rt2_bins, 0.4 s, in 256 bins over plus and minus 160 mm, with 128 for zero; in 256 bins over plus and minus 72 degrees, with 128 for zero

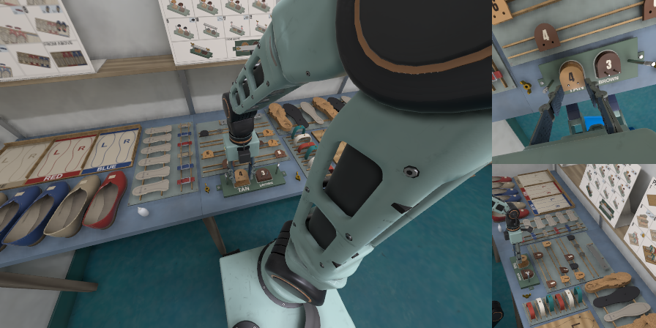R 338 44 68, 0 0 -100, 0 -100 0, 51. Base. Camera -5 116 552, 62 -16 -77, -25 -97 0

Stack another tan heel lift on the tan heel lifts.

0 128 128 120 128 128 128 179 128 128 128
